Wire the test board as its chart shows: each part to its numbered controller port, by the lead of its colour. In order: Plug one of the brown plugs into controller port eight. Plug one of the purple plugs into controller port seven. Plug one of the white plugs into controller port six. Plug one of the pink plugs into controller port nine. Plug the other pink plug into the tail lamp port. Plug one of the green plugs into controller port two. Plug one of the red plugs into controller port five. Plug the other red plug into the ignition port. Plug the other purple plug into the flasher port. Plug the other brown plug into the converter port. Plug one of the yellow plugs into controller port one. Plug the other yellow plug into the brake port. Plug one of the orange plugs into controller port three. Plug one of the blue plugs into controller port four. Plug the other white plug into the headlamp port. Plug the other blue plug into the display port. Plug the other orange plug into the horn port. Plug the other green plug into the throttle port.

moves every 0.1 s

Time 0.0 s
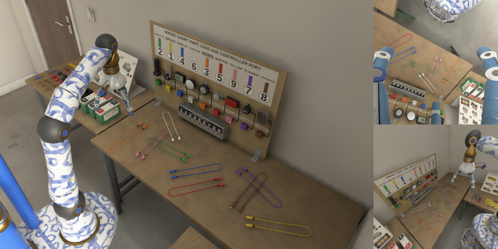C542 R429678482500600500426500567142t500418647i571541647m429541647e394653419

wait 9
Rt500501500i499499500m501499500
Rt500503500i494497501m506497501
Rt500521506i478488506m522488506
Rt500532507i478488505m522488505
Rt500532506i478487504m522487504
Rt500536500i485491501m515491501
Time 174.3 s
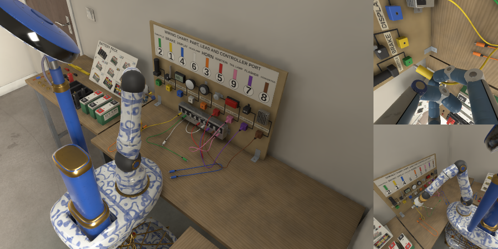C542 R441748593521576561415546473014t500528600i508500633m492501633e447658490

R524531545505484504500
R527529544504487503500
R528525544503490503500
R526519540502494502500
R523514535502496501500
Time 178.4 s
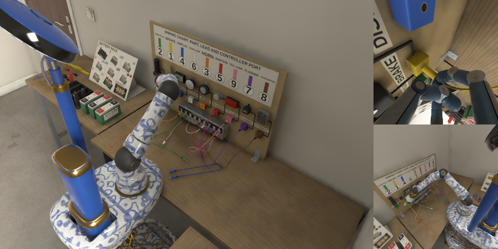C542 R465764629501573568419541458017t500529602i508505634m492507634e478684514

R510499508503503497500
hold
hold
hold
hold
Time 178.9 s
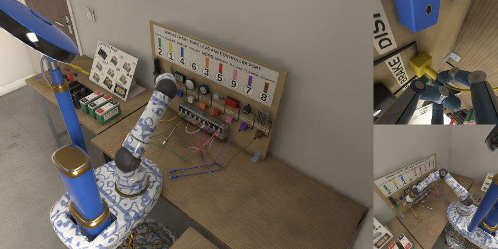C542 R465763629503572569419543459019t500529602i509508635m492510634e475683514

hold
hold
R505498500t500491510i496495498m503495498
R501495493t500464529i501497497m498497498
R496490483499501499500t500455528i507500496m492499497
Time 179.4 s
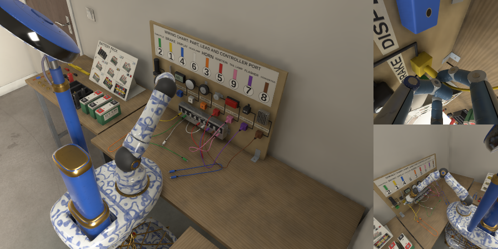C542 R466762628504572569419543460006t500509622i510505634m490508634e474681513

R488482475498500498500i509503495m490500496
R483469472496499495500i506504498m494502498
R480462471493499493500t500493502i503503501
R472476467491498492500e485480480
R464499465490498492500m500501501e480485490
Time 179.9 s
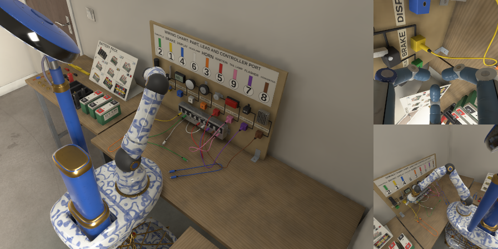C542 R456750614510577563424546455022t500481633i517509632m483509632e467669502

R461520467489498491500e476491502
R462533468489498490500i499500500e476497511
R464540470489498489500
R466542471489498489500
R467544472490498490500
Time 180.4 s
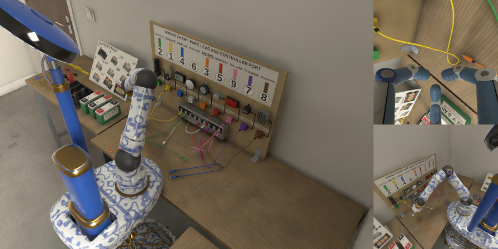C542 R435769596523585547435550442022t500481633i516509632m483509632e455668508

R470544474491499491500
R478541481492499493500
R487537488494499494500
R494528494496500496500
R498518498498500498500
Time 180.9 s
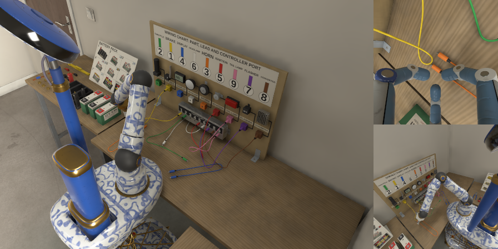C542 R427787589532587538441550436022t500481633i516509632m483509632e447676521

R500509500
hold
hold
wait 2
Rt500506503
Rt500513504
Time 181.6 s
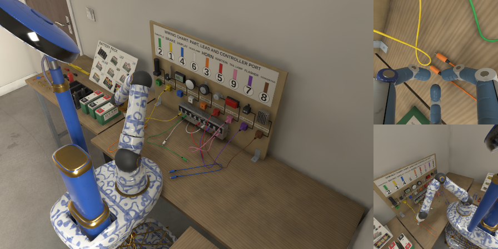C542 R427789589532587538441550436021t500484635i516509632m483509632e447678523

Rt500519495
Rt500524485
Rt500523483
Rt500521481
Rt500518481
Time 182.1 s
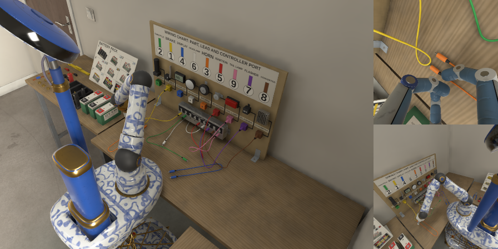C542 R427789589532587538441550436021t500517615i516509632m483509632e447678523

Rt500514483
hold
hold
R496504498499499500500t500501499
R493509496498499499500
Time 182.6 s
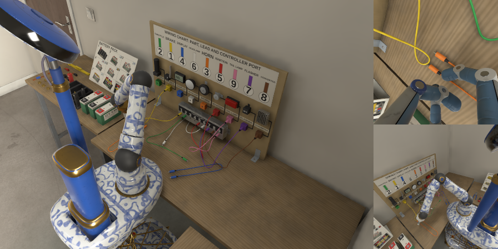C542 R426790588532587537442549435029t500528602i516509632m483509632e447678523

R494513496498499499500e500510509
R498514498e501510509
R501511500
R500507500
hold
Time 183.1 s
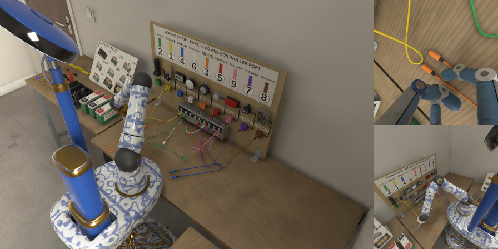C542 R425796588532587536443549434029t500528602i516509632m483509632e446682527

Rt500500499
hold
hold
R507506503500495500500
R514512505500491500500
R517515506500489501500t500500501
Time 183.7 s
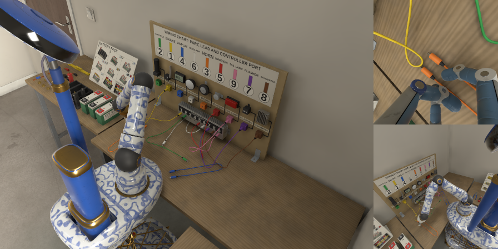C542 R428798589530587538447549431029t500528601i516509632m483509632e448683527

R515514505500489501500
R510513502500492500500
R504512501500497500500
R500509500
R500506500t500500499
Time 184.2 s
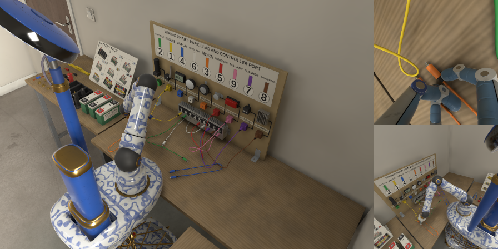C542 R432805590525588541454548425029t500528602i516509632m483509632e452686529

R500503500
R500501500
hold
hold
R500500500t500500501
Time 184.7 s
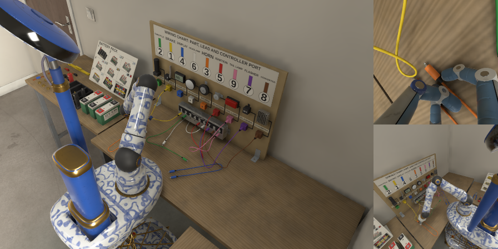C542 R432806590525588541454548425029t500528601i516509632m483509632e452687529

Ri494497502m507497502
Ri491495502m509495502
Ri490494498m511494498
Ri488493494m512493494
Rt500500499i487493492m513493492
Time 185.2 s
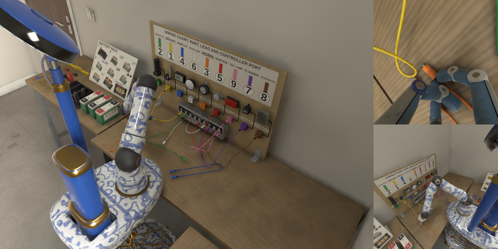C542 R432806590525588541454548425016t500528602i509504634m491504634e452687529

Ri486494491m514494491
Ri486496490m515496490
Ri486498490m515498490
hold
Rt500500501
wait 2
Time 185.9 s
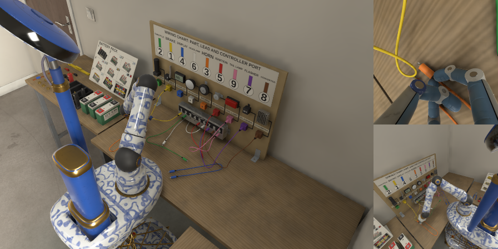C542 R432806590525588541454548425015t500528602i509500633m491500633e452687529

R497499494
R494499488
R490498483
R489498480
R490497483
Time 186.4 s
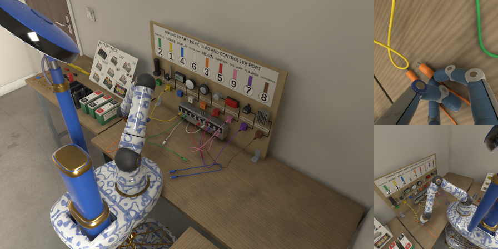C542 R428805584525588541454548425015t500528602i509500633m491500633e450685528

R494493488
R496482494
R498471496e502480481
R503458498500501501500e505472471
R509449498e506467461
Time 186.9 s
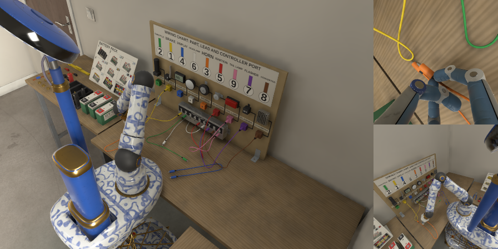C542 R427793580525588541454548426015t500529602i509500633m491500633e449676520

R519448497500502502500
R529453495500503503500
R541463494501504504500
R550473492501504505500
R555484492501505505500
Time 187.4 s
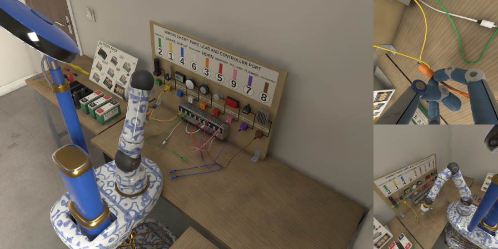C542 R443771577522588542447546429015t500528602i509500633m491500633e453661496

R557494493501505505500
R557505495501504505500
R556514498501504504500
R553522501501504503500
R549528506501503503500
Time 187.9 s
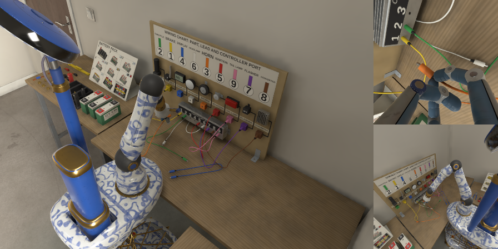C542 R470774574518589542439543434015t500529602i509500633m491500633e465663490

R546531513501503502500
R542531519501502502500
R534527522e532529519
R526521522501501500500e525526517
R516514518e514519514
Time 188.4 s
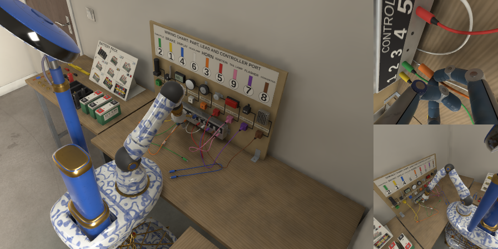C542 R493790583515589542435541436015t500528602i509500633m491500633e482677499

R509509513e506512510
R504504507
R501501503
hold
hold
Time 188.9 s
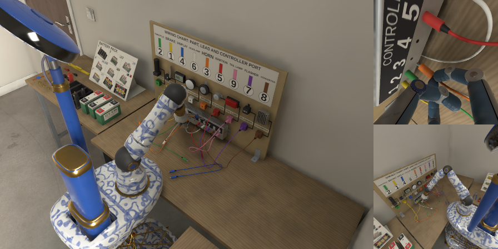C542 R495793587516589542435542437015t500529602i509500633m491500633e484680502

hold
hold
R500499500
hold
R500499500
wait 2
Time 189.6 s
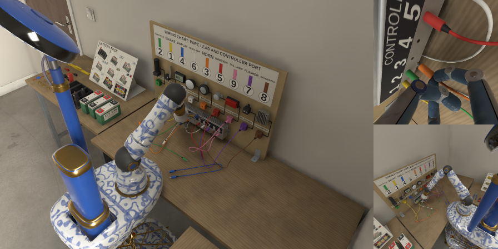C542 R495792587516589542435542437015t500529602i509500633m491500633e484680502

R504500504498498501500
R507501507497497502500
R507501507498498502500
R504500505499499501500
R503499504
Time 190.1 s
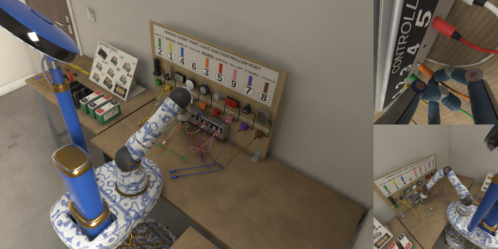C542 R497793589513591540436538434014t500528602i509501633m491500633e489685501

R503499504
R503500503
hold
hold
R502500502
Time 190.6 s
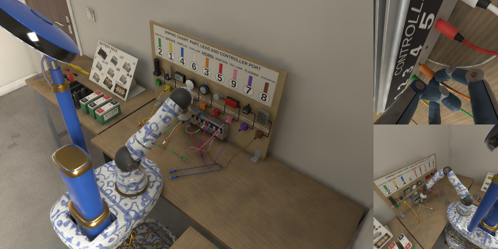C542 R498793590513591540436538434015t500529602i509502633m492502633e490686501

R502500504
R504500506
R506500507
R508499509
R508499509
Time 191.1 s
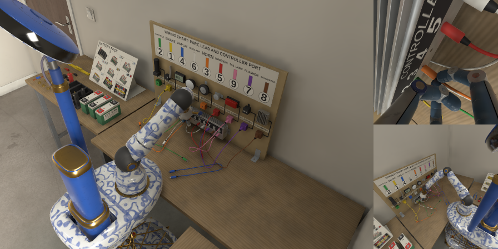C542 R499792591513591540436538433017t500528602i509506634m492505634e491687502

R507500508
R505499505
hold
hold
R500498500t500476524i499497498m500497498
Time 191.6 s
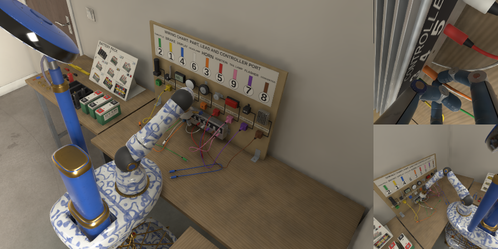C542 R500792592512591540435538434018t500528603i509507634m492507635e491688502

R496494494t500459530i504499498m495500498
R490485486t500458525i509502497m490503497
R486474480t500468513i510504498
R485461479t500482505i504504499m496503499
R488449481499502500500t500494501i501502501m499502501
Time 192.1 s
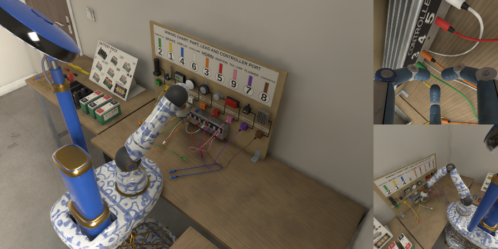C542 R494779584513590540436539434023t500480633i517509632m483509632e486677494

R493447481499513500500t500499500
R498455480499526500500
R501471475499536499500t500501500
R502486469498542498500
R502497467498545498500
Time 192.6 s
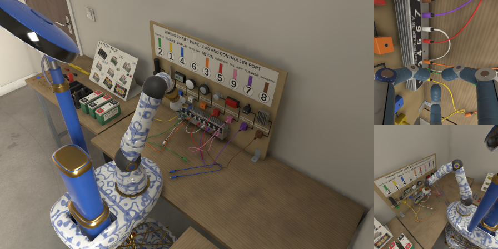C542 R494763571534590526411540477023t500481633i517509632m483510633e466662486

R502502468497546498500
R502504470497547498500
R501506472497547498500e501507518
R500507473497546499500
R501508474496546499500
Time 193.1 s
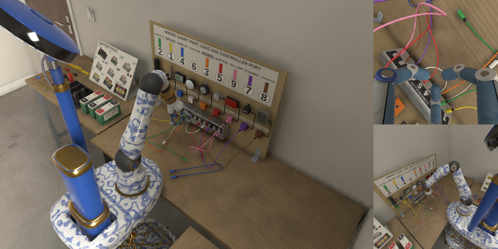C542 R494766554542590489423542549023t500481633i517509632m483510633e462663493

R500509474496546500500
R499509475497546500500
R499509475497546501500
R499509476497546501500
R500510477497546502500
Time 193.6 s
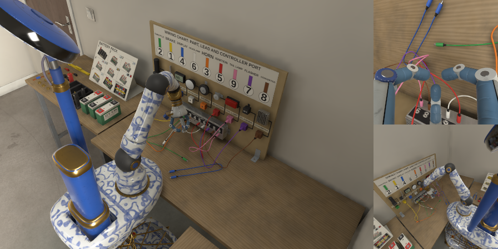C542 R493770541517589458483544588023t500481633i517509632m483510633e467668501

R500511477498545502500
R500511477498545502500
R499511476499545503500e518505490
R500511476500545503500e518502485
R500512475500545503500
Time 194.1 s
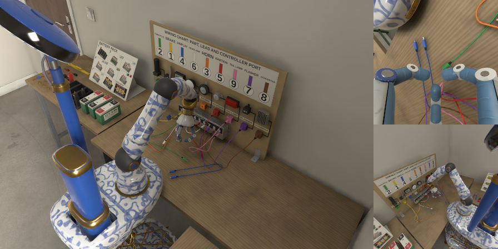C542 R491776528477588459551547572023t500481633i517509632m483510633e475671498

R500514474500545503500
R500516471501544503500
R501520466501539502500
R502524461501531501500
R502527463501518501500
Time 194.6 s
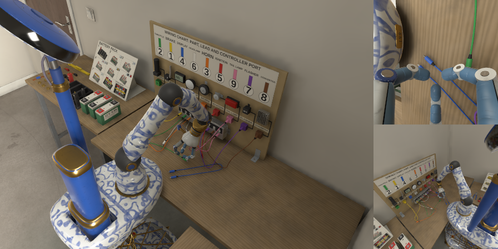C542 R490787512453587485584549525023t500481633i517509633m483510633e481670486

R501527468
R501523480
R501516490
R500508496
R500503499
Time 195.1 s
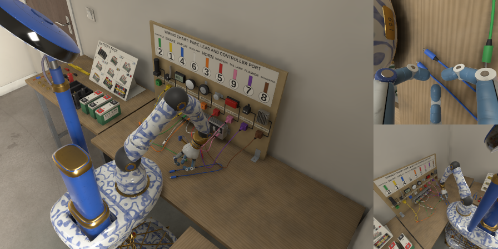C542 R490796505452587487584549524023t500481633i517509633m483510633e486673484

hold
hold
Rt500506503
Rt500513504
Rt500519496
Rt500524485
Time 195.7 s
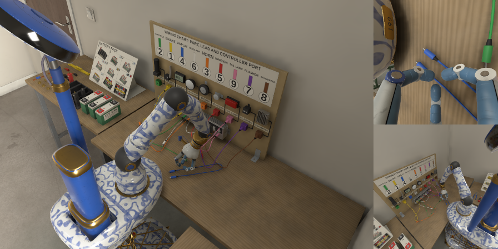C542 R490796505453587486584549524015t500493635i517509633m483510633e486673484

Rt500523483
Rt500521481
Rt500518481
Rt500514483
hold
